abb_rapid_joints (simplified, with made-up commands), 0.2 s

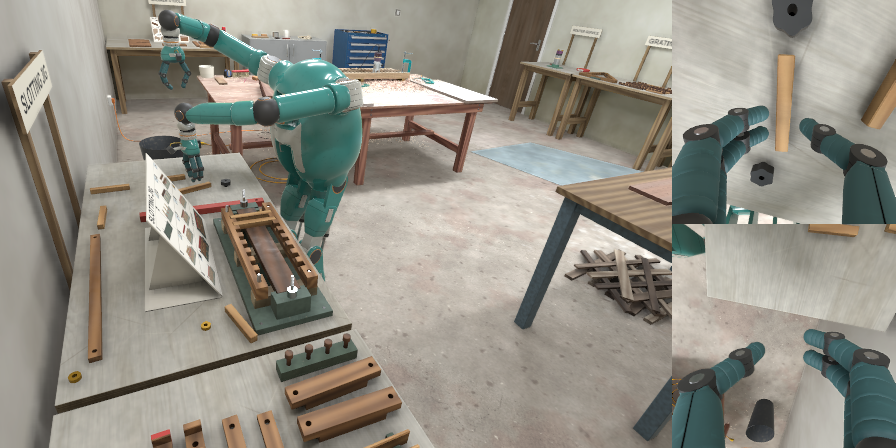R joints 102 93 -72 103 112 -102 41, 398 -372 323, 0 1 -100, 100 -9 0, 38, tips 0 -28 145, 12 27 147, -12 27 147. L joints 94 10 -79 53 -92 83 -30, 509 -71 61, 0 3 -100, -2 -100 -3, 30, tips 0 24 145, 12 -23 146, -12 -23 146. Torso joints 483. Base. Camera 1143 1280 721, -63 -59 -51, -71 70 8
T_ROB_R: MoveAbsJ [102.3,92.9,-72.3,102.9,111.7,-101.9,40.6], v10, fine, tool0;
T_ROB_R: g_MoveTo 37.7;
T_ROB_R: Set_thumb [0.0,-27.6,145.4];
T_ROB_R: Set_index [11.5,27.3,146.9];
T_ROB_R: Set_middle [-11.5,27.1,146.6];
T_ROB_L: MoveAbsJ [93.9,10.2,-79.3,52.7,-92.3,83.5,-30.3], v10, fine, tool0;
T_ROB_L: g_MoveTo 29.7;
T_ROB_L: Set_thumb [0.0,24.0,144.9];
T_ROB_L: Set_index [11.5,-22.6,146.3];
T_ROB_L: Set_middle [-11.5,-22.9,146.5];
Set_torso [483.3];
Set_base [0.0,0.0,0.0];

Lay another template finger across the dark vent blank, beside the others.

T_ROB_R: Set_thumb [0.0,-27.1,145.4];
T_ROB_R: Set_index [11.5,27.1,146.9];
T_ROB_R: Set_middle [-11.5,27.5,146.6];
T_ROB_L: MoveAbsJ [93.3,9.8,-79.7,52.1,-92.7,82.8,-30.6], v20, fine, tool0;
T_ROB_L: g_MoveTo 29.8;
T_ROB_L: Set_thumb [0.0,23.5,144.8];
T_ROB_L: Set_index [11.5,-22.4,146.3];
T_ROB_L: Set_middle [-11.5,-22.5,146.6];
Set_base [0.1,0.1,0.0];
